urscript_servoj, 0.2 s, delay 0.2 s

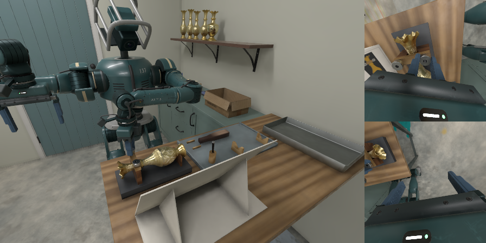R joints 117 75 -88 115 -71 113 -137, 349 -350 1116, 0 0 -100, 0 -100 0, 110. L joints 87 -1 -84 84 86 -96 -32, 404 -93 962, 0 0 -100, -89 45 0, 27. Torso joints 381. Base. Camera 978 -179 1379, -78 42 -46, 47 88 2
servoj([2.0492, 1.3155, -1.5341, 1.9992, -1.2341, 1.9681, -2.3875]) # right
rq_move(0) # right
servoj([1.5205, -0.0199, -1.4706, 1.4737, 1.5091, -1.6671, -0.5534]) # left
rq_move(194) # left
set_torso([0.381])
set_base([0.000, 0.000, 0.0000])

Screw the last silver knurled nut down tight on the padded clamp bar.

servoj([2.0666, 1.3002, -1.5230, 1.9787, -1.2185, 1.9916, -2.3842]) # right
servoj([1.5619, -0.0136, -1.4869, 1.4792, 1.5520, -1.6518, -1.4422]) # left
rq_move(254) # left
set_torso([0.372])
